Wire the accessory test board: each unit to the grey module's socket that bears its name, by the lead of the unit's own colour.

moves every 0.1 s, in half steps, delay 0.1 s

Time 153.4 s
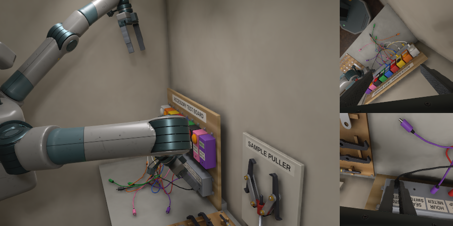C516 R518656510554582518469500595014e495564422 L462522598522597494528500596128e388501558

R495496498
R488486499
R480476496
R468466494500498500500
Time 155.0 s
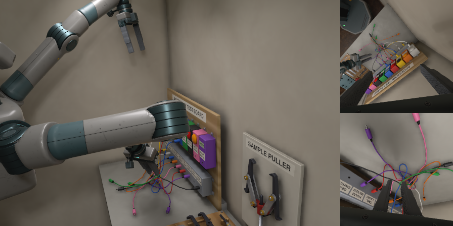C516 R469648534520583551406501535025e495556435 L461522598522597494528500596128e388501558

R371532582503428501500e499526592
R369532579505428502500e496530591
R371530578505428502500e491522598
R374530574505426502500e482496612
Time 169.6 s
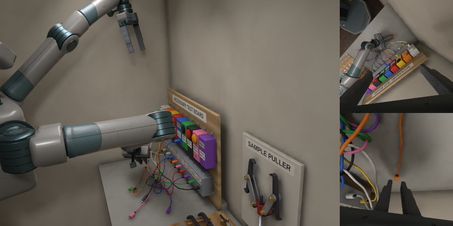C516 R458666595514571569402501519022e486578484 L461522598522597493528500596128e388501558

hold
hold
hold
hold
hold
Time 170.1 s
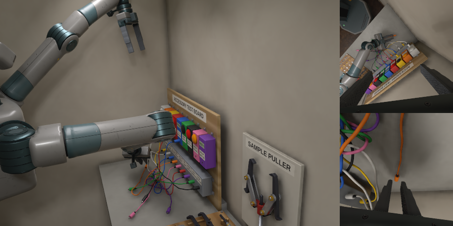C516 R458666595514571569402501519022e486578483 L461522598522597493528500596128e388501558

R499498498
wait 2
R501508506e496502509
R501516515e492512515
R503526523501500502500e488518521
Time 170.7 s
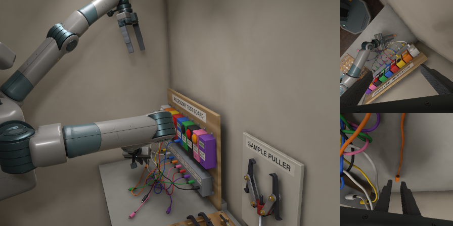C516 R458667596514571569402500519022e485578484 L461522598522597493528500596128e388501558

R504528525
R504528521
R502524517
R500516509
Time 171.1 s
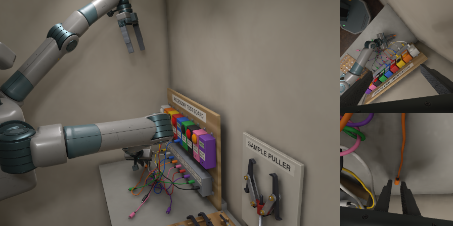C516 R459672600513571569402500519022e483582487 L461522598522597493528500596128e388501559

hold
R498500501
hold
R497498499500500500477
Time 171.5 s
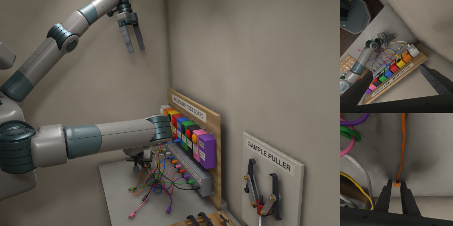C516 R459673601513571569402500519022e483583488 L461522598522597493528500596128e388501558

hold
hold
hold
R497492495
R496482488
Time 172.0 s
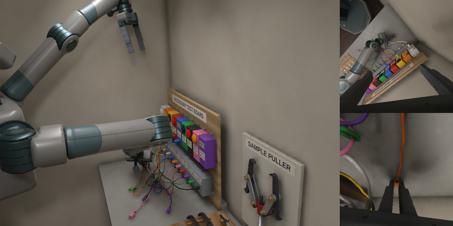C516 R459673601513571569402499519012e483583488 L461522598522597493528500596128e388501559

R496466478
R492454470500502500500
R488440468500510500500
R484424472500522500500
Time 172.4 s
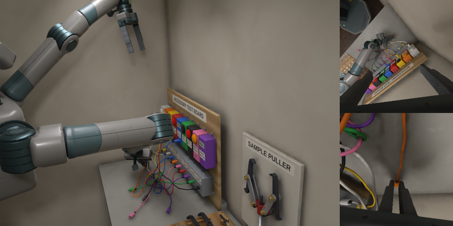C516 R459669598514571569402500520012e485580485 L461522598522597493528500596128e388501559

R483410479500534500500
R482404487499542498500
R485402492499546498500e474442546
R489406496497546499500e468440552 Le504508512
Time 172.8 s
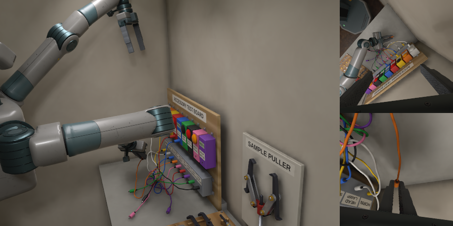C516 R456653594527571566408500538012e483570488 L461522598522597493528500596128e388501558

R497408499498548501500e464444554
R504414503498548501500e461450553
R514418506498548501500e461456551
R523422511500548500500e461456546
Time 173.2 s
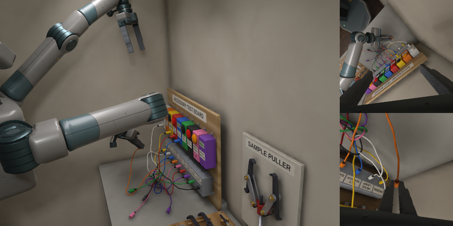C516 R456639594543572555421500562012e477561497 L461522598522597493528500596128e388501558

R535426516500548500500
R548430521500548500500
R556438523500546500500
R559450524500544500500
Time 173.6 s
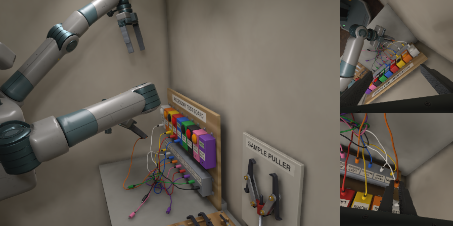C516 R461628596555572543439500579012e472556502 L461522598522597494528500596128e388501559

R563466524500540500500
R572482522500538500500
R568496520500530500500
R559504515502520499500
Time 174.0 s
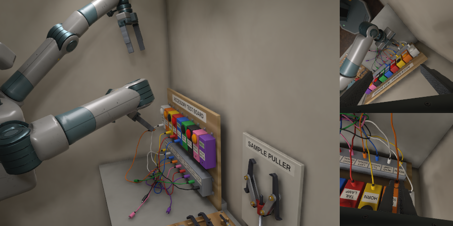C516 R472622601563573528460500592012e467554508 L461522598522597493528500596128e388501559

R540506509501510497500
hold
R506500499
hold
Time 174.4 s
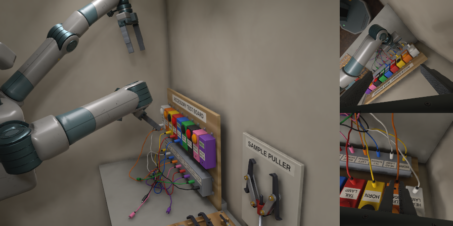C516 R480623603566572522468500595012e465556510 L461522599522597493528500596128e388501559

hold
hold
hold
R507498501
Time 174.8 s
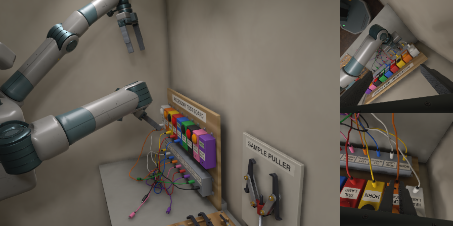C516 R480623603566572522468500595012e465556511 L461522598522597493528500596128e388501559

R514498502
R521498503
R521498503
R522496505
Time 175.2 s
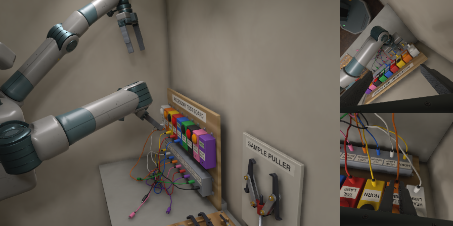C516 R483623604566572522468500595012e465557510 L461522598522597493528500596128e388501559

R522496505
R523496506
R526498507
R523498506
